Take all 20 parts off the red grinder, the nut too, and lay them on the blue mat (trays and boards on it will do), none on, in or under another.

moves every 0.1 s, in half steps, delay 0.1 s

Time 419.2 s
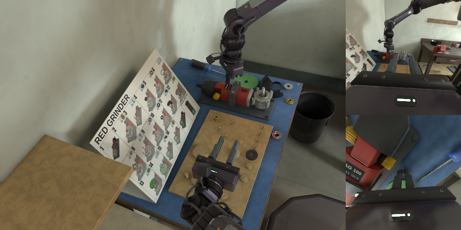C549 R533725477495600498467500594008e598612478 L519673370543500590590500457030e536615262

hold
R502500500500500498510
R501500498
hold
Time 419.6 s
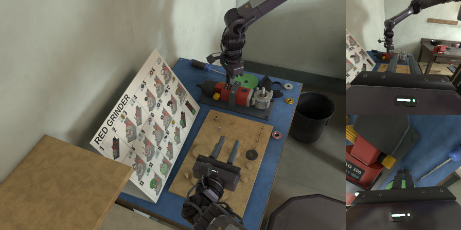C549 R533726477495600498467500594008e597613477 L519673370543500590590500457030e536615262

hold
hold
R502498501
R502486501
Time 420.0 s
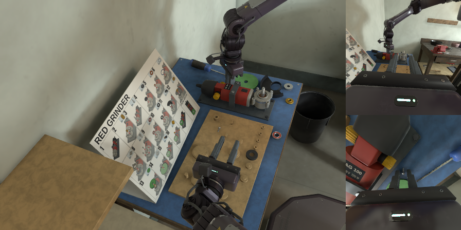C549 R533725477495600498467500594018e597612477 L519673370543500590590500457030e536615262

R502464500
R505438495500508500500
R514414488500524500500
R525412475500550500500
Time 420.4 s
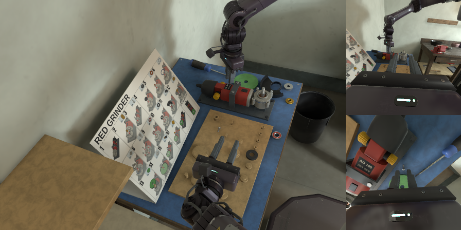C549 R534713476495600499475500597018e602606481 L519673370543500590590500457030e536615262

R538430462500580498500
R546450451499598496500e526492512
R547466449499604496500
R546476447499606496500
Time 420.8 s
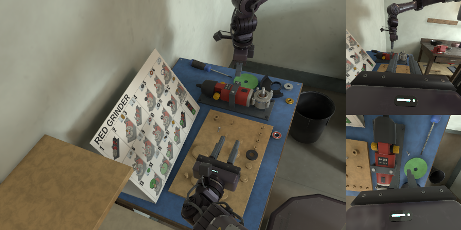C549 R542701466496600502541500591018e610604485 L519673370543500590590500457030e536615262

R547486449497606497500
R545492449497604497500
R547502449497602497500e502498501
R538516455498586499500e498496500
